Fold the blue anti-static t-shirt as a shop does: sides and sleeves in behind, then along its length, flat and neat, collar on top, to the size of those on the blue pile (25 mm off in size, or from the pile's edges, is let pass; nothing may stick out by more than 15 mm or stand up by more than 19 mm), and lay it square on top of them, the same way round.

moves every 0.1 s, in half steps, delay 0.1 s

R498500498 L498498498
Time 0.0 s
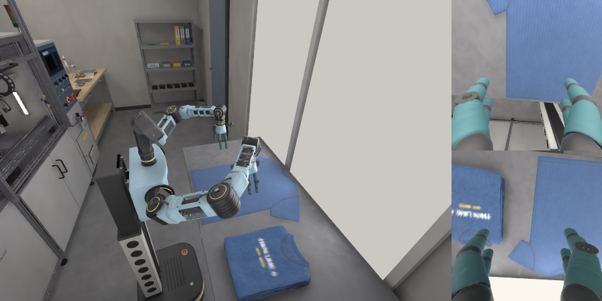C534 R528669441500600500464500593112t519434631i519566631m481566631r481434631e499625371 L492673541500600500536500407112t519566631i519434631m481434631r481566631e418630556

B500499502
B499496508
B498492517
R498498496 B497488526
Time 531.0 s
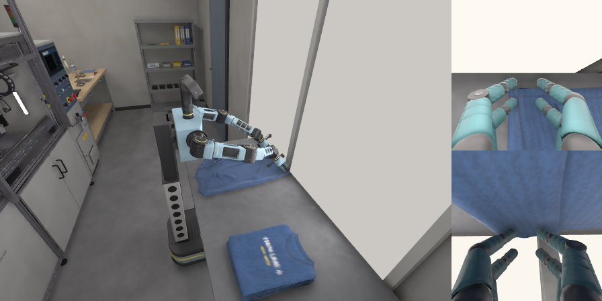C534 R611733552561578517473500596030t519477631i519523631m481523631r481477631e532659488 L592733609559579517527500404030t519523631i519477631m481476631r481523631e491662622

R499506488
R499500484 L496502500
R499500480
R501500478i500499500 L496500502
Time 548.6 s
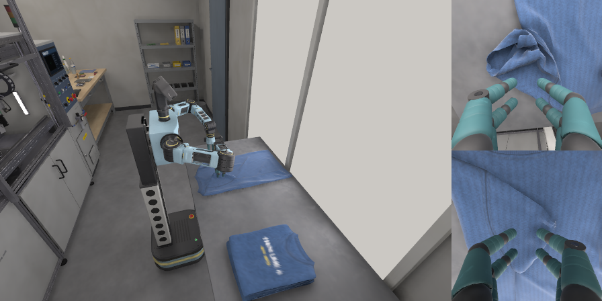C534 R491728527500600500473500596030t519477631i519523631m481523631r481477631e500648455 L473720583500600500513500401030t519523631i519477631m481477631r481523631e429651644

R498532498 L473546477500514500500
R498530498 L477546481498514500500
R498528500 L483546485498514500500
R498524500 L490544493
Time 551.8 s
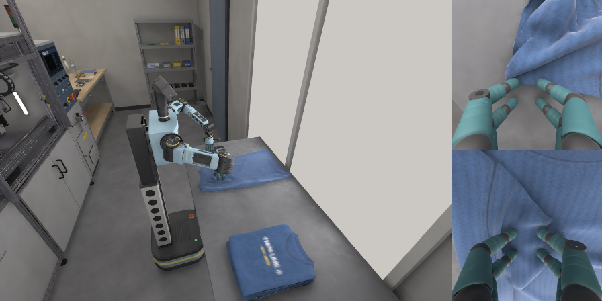C534 R491737527500600501473500596029t519478632i519523631m481525632r481477631e500652457 L468737612500600499487499401026t518523631i519481630m481477631r481523632e409651650

Rr500500501 L502500536502502500500i500490502
Rr500500501 L502502536
Rt500499499m500497499 L502500534500504500500i500499500
Rm500497499 L500498534t501498500i500503500
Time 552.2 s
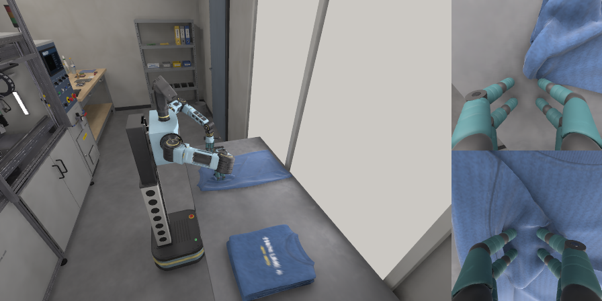C534 R491737527500600500473500596030t519477631i519523631m481525631r481477631e500652457 L469738619500600500486500401036t518525631i519473632m481477631r481523632e407651650

Rm500496500 L500500532i500504499
Rm500496500 L499500522502502500500t500495499
hold
L498500504t500494499i500501500
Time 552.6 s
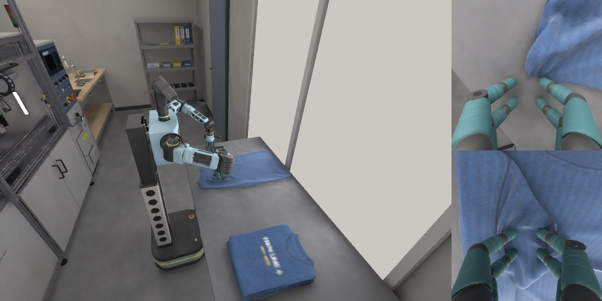C534 R491737527500600500473500596030t519477630i519523631m481523631r481477631e500653457 L469738623500600499484500401034t519526632i519476631m481477631r481523632e405650651

Rt500500501 Lt500494499
Ri500500499 Lt500493499
hold
L500494500
L502482504t499495499
Rm500498499r500499500 L504468506
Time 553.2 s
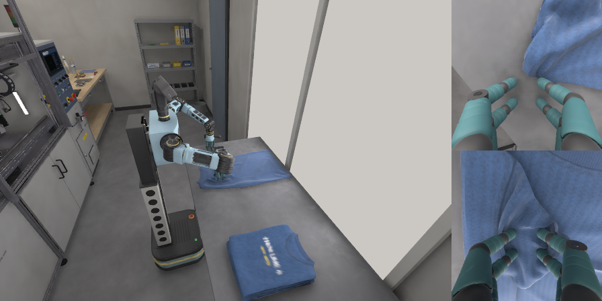C534 R491737527500600500473500596030t519477631i519523630m481523631r481477631e500653457 L469737624500600500484500401030t519523631i519477631m481477631r481523632e405650651

L506458506
L510454500t500499499
Rt500499500i500500501m500499500 L514452493t500503500
L517452481
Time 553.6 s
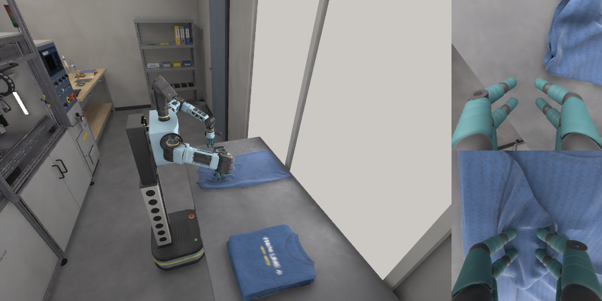C534 R491737527500600500473500596029t519477631i519523630m481521630r481477631e500653457 L471730625501600500484500401027t518520630i519477631m481477631r481523632e403648651

Rm500500501 L522450469t500503501
L526452455
Rm500501501 L531454444e546490496
Rm500501500 L531460436e556492491
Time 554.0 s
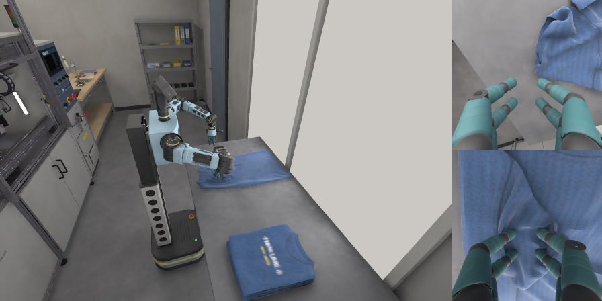C534 R491737527500600500473500596029t519477631i519522631m481521631r481477631e500653457 L475722620501600500484500401030t518523631i519477631m481477631r481523632e406647651

Rr500499500 L529468435e558492489
Rm500502500 L525474435
Ri500501500 L521480437
L519484437
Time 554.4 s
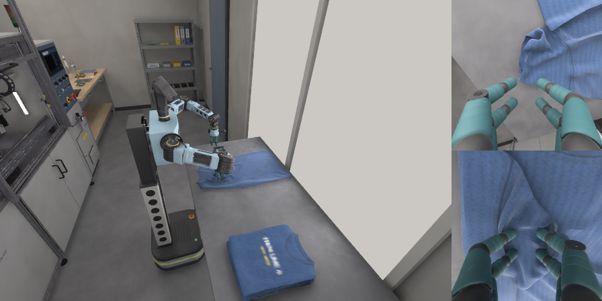C534 R491737527500600500473500596030t519477631i519523631m481522631r481477631e500653457 L480716609500600500484500401030t518523631i519477631m481477631r481523632e416646649

L517488439
L515492441
Rm500502501 L513494443
L511494447
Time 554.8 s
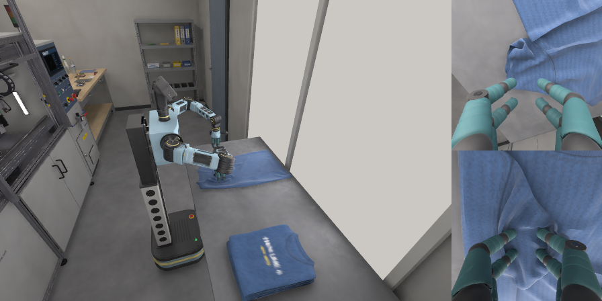C534 R491737527500600500473500596030t519477631i519523631m481522631r481477631e500653457 L483715598500600500484500401030t518523631i519477631m481477631r481523632e424646647

Ri500501501 L510496453
L506498464
L503498478
Ri500501500m500502500
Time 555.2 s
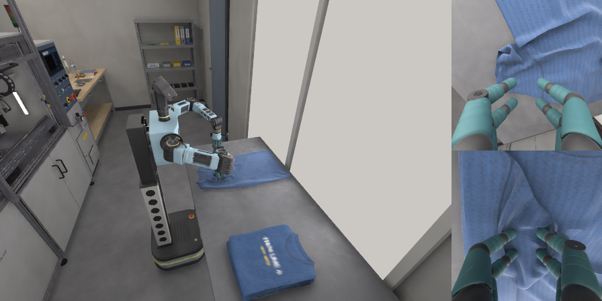C534 R491737527500600500473500596030t519477631i519523632m481523631r481477631e500653457 L485714591500600500484500401030t518523631i519477631m481477631r481523632e430646644

hold
Rr500498501
Rm500502501
R498496498 L496500496500498500500
R498488498m500502501r500499500 L492504492500496500500
R498478498 L485506487500494500500
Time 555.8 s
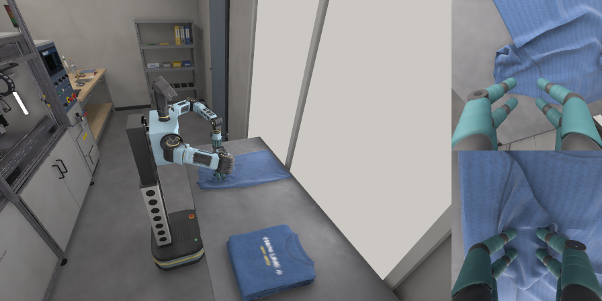C534 R491737527500600500473500596030t519477631i519523631m481523631r481476631e500653457 L485714590500600500484500401030t518523631i519477631m481477631r481523632e431647643

R498470498m500501500r500500499e502480498 L481510481500494500500
R494470496t500501500i500499500m500499500r500501500 L477512479500492500500
R492472494500502500500r500501500 L475514477500490500500
R486478491500504500500 L475516477500490500500
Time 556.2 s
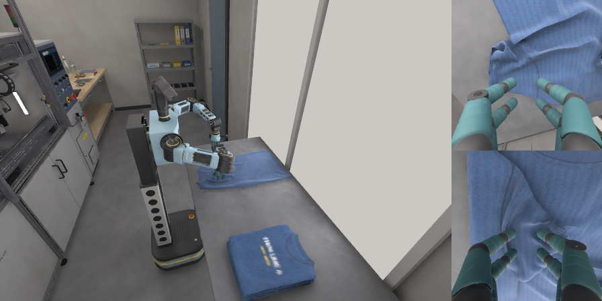C534 R491733527500600500473500596031t519477631i519523631m481524632r481476631e500650456 L482716587500600500488500401030t518523631i519477631m481477631r481523632e431647643

R477480485500506500500 L475518475500488500500
R469482480500508500500 L475522475500488500500
R461484472500510500500 L475524475500488500500
R454488468500510500500 L475526475500488500500
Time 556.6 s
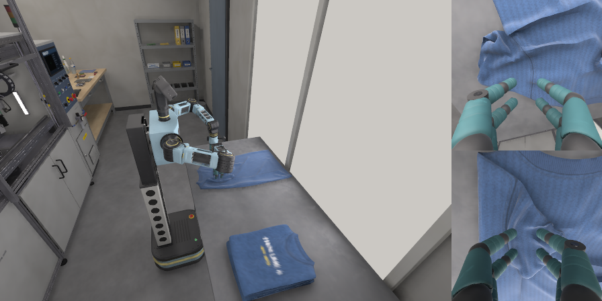C534 R488729525500600500476500597029t519477631i519523631m481523632r481477631e500648454 L478719584500600500495500400030t518523631i519477631m481477631r481523632e432649643

R452492468500510500500 L475526475500488500500
R454498468500510502500 L475528475500488500500
R454504468498510502500 L475530477500488500500e510510494
R454510470498508502500 L477532479500490500500
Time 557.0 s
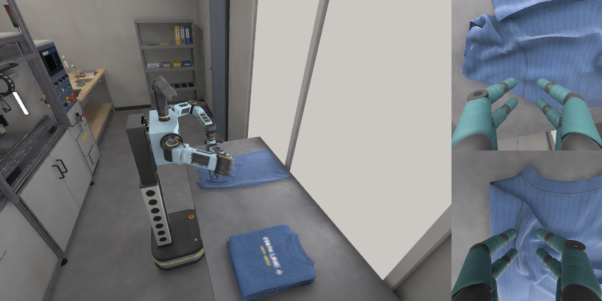C534 R480727519500600501482499598029t519477631i519523631m481523632r481477631e498648449 L474724579500600500502500400030t518523631i519477631m481477631r481523632e433652641

R457516472500508500500e496508490 L481532481498490500500
R463520478500508500500 L485534485498492500500
R473524483500506500500 L490534491500494500500
R484526491500504500500 L494532496
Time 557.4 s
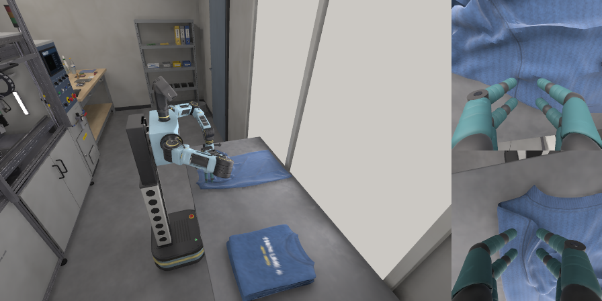C534 R473730515500600500488500599029t519477631i519523631m481523632r481477631e497650447 L471730576500600500508500400030t518523631i519477631m481477631r481523632e435654640

R492528494 L496530498500498500500
R498528498500502500500 L498528500
R498528498 L498526500
R498524498 L496520498
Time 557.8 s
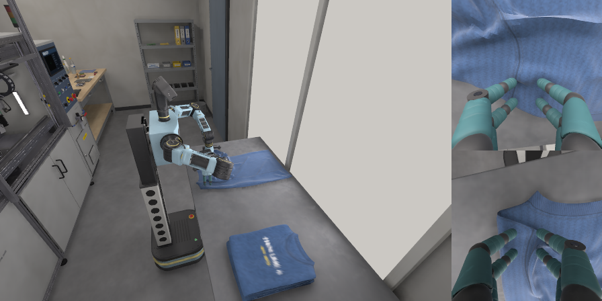C534 R471735513500600500490500599029t519477631i519523631m481523632r481477631e497653447 L470735576500600500510500401030t518523631i519477631m481477631r481523632e435657639

R500514494500498500500 L496512494500498500500
R500506490500496500500 L493504488
R501506484t500499500 L489504485500496500500r500501500
R501506482500496500500m500500499 L489504483500494500500
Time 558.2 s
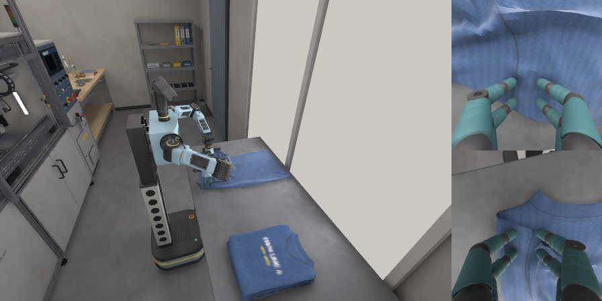C534 R471737513500600500489500599028t519478631i519523631m481524631r481477631e497654447 L470738575500600500511500401030t518523631i519477631m481477631r481522631e436658639

R503506478498494500500m500499499 L487504481500494500500
R503506476498494500500 L487504479500494500500r500502500
R503504476500494502500t500498501 L485504475500494500500t501501500
R503504476500494502500t500497501r500497501 L485504475500494500500
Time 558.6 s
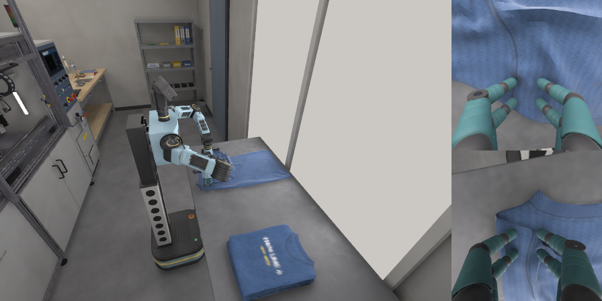C534 R471737510500600500486500599028t519478631i519523631m481524631r481479631e496653444 L468738572500600500514500401030t518523631i519477631m481477631r481522631e437659637

R503504474500492500500 L485504475500492500500r500502500
R503506472498492500500m500498501 L485504475500492500500
R501506474500492500500r500497501 L485504473500492500500
R503504474500494500500r500496501 L485504473t499501500
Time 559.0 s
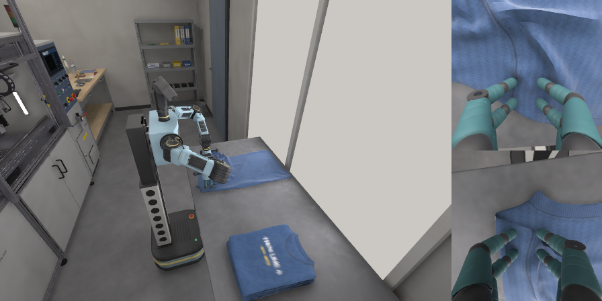C534 R472737506500600500482500598029t519478631i519523631m481524631r481478631e494652439 L466738568500600500518500402030t519523631i519477631m481477631r481523631e439661636

R503506474500494500500t500497500 L485502475498494502500
R503506474498494500500 L485502475498494502500
R503506474498494500500 L485504477500492500500r500501501
R503506476498494500500m500498500 L485504479500494500500t500501501
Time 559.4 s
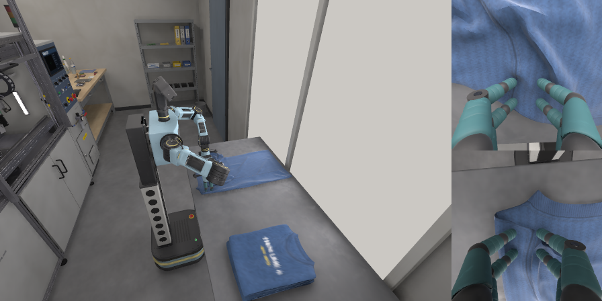C534 R472737502500600501478500597030t519476631i519523631m481524631r481477631e492651435 L464738564500600500522500402030t518523631i519477631m481477631r481523631e441663634

R501506478500494502500t500499501i500501500 L485504479500494500500
R501506480r500497501 L487504481500494500500
R501506482498496502500e485508479 L489504483i500501500
R501506484498496500500 L491504486500496500500
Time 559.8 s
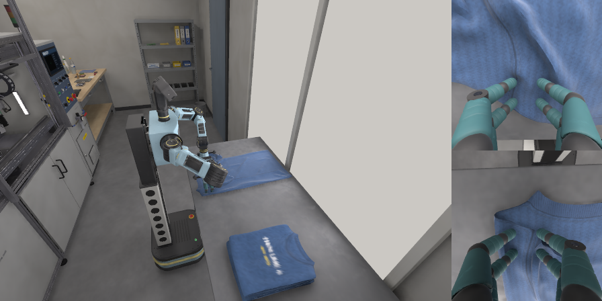C534 R473737499500600501474499597030t519476631i519523631m481523631r481477631e489650431 L462738560500600500526500403030t518523631i519477631m481477631r481523631e442664632

Rm500498500
Rt500499500r500497501
hold
Lm500501501
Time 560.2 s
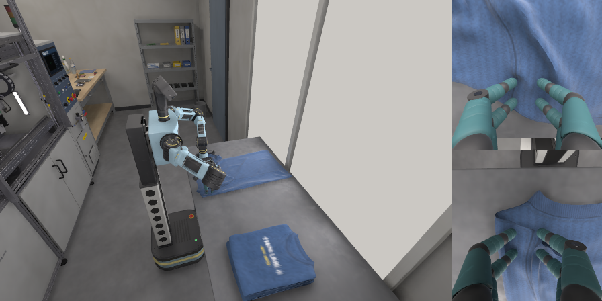C534 R473737497500600500472500596030t519476631i519523631m481523631r481477631e488651429 L461738559501600500527500404029t518523631i519477631m481477631r481523631e443665631

Lt500501500
L498504500
Rt500500501 L498504504
L496504508i500499500
L495504512
Rt500499500 L495502514m500499500
R498506498 L495502516m500497500
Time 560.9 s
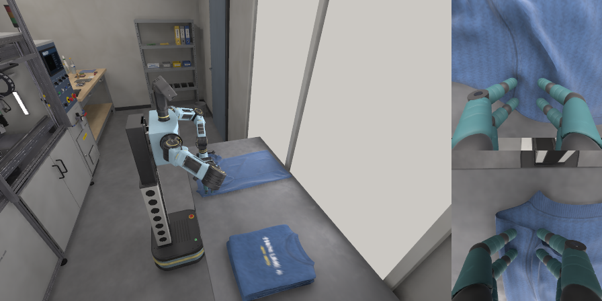C534 R473737497500600500472500596030t519477632i519523631m481523631r481477631e488651429 L460738560500600500527500404030t518524631i519477631m481479631r481524631e442664632

L497502516
L497502514
Rm500498499 L496496510m500497501r500499500
L498484506t500499500
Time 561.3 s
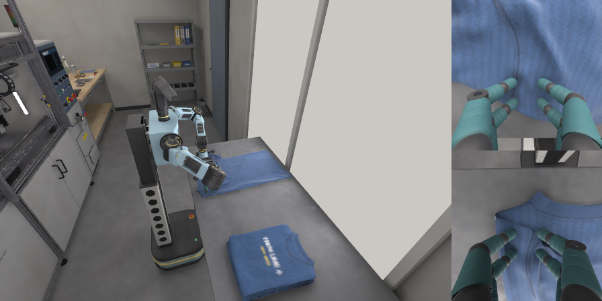C534 R473737497500600500472500596030t519477631i519523631m481523631r481477631e488651429 L460738562500600500527500404031t518524631i519477631m481478631r481525631e440664634

Rr500498500 L500472504m500498500
Rm500498500 L500462504m500500499
L502458506500502502500
L506456510500504500500m500501500
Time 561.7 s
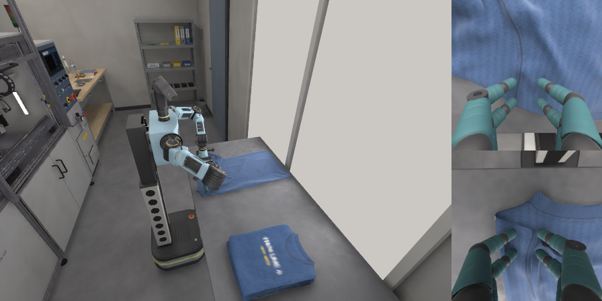C534 R473737497500600500472500596030t519477631i519523631m481522630r481477631e488651429 L460734564500600500527500404030t518523631i519477631m481476631r481524632e439662635

L511458517500508500500
Rm500499501r500498501 L519458525500510500500
L526458533500510500500
L534460540500510500500
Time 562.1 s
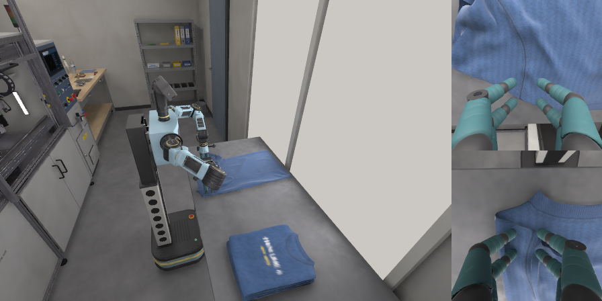C534 R473737497500600500472500596030t519477631i519523631m481522631r481476631e488651429 L462726566500600500524500403030t518523631i519477631m481477631r481524632e438657637

L538462546500510500500
Rm500499500r500499501 L542464548502512500500
Rm500501500 L542468548502512500500
Rm500501500 L542472546502512500500
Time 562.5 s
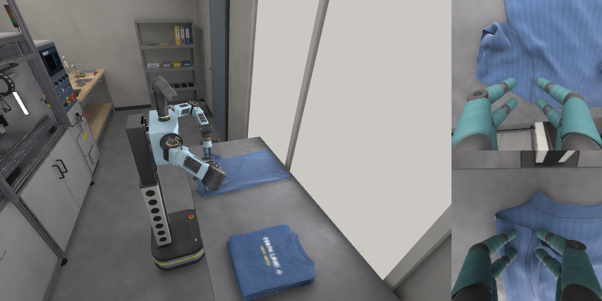C534 R473737497500600500472500596030t519477631i519523631m481522631r481476631e488651429 L468719574500600500517499401030t518523631i519477631m481477631r481524632e434652641

L542476544500510500500e488480509
L542478542500510500500e492480506
L542482538500510500500
L542484536500510500500
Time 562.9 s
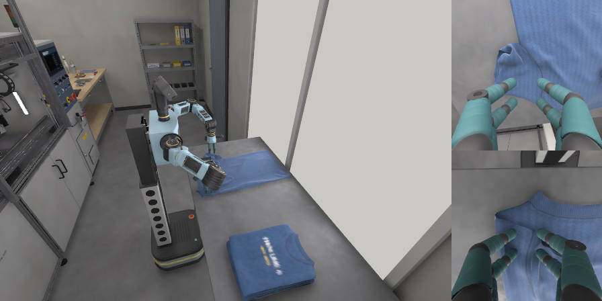C534 R473737497500600500472500596030t519477631i519523631m481523631r481477631e488651429 L476715582500600500511500401030t518523631i519477631m481477631r481524632e431649643

Rr500499500 L542486534502508500500
L538488532502508500500
L535490528502508498500
L531494524500508498500
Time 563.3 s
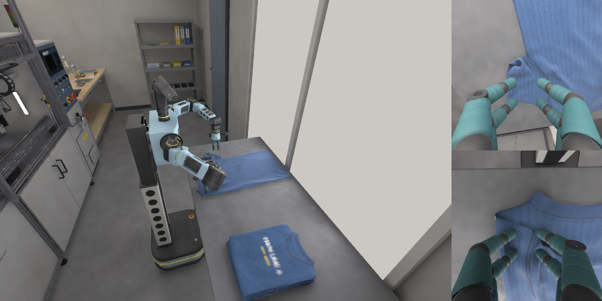C534 R473737497500600500473500596030t519477631i519523631m481523631r481477631e488651429 L483712589499600500505500400030t518523631i519477631m481477631r481524632e431647643

L525496519
hold
hold
hold
